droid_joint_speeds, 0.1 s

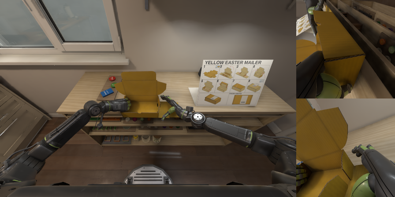R joints 37 54 -72 106 135 6 -8, 470 -77 896, 9 91 -40, 99 -6 10, 96, tips 16 -37 107, 21 130 107, 4 130 108, -13 130 105, -31 125 83. L joints 22 45 -35 108 64 -41 -79, 508 154 872, 74 -5 -67, 7 100 0, 4, tips 14 -39 123, 22 -58 124, 4 -57 125, -12 -56 121, -28 -56 109. Torso joints 439. Base. Head 0 49. Camera 99 -1 1406, 66 0 -75, 0 -100 0

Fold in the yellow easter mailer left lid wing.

[-0.01, 0.01, 0.01, 0.01, -0.01, 0.00, 0.00, 0.00, 0.000, 0.000, 0.000, 0.000, 0.000, 0.000, 0.000, 0.000, 0.000, 0.000, 0.000, 0.000, 0.000, 0.000, 0.000, 0.00, 0.00, 0.00, 0.00, 0.00, 0.00, 0.00, 1.00, 0.000, 0.000, 0.000, 0.000, 0.000, 0.000, 0.000, 0.000, 0.000, 0.000, 0.000, 0.000, 0.000, 0.000, 0.000, 0.000, 0.000, 0.000, 0.00, 0.00, 0.00]
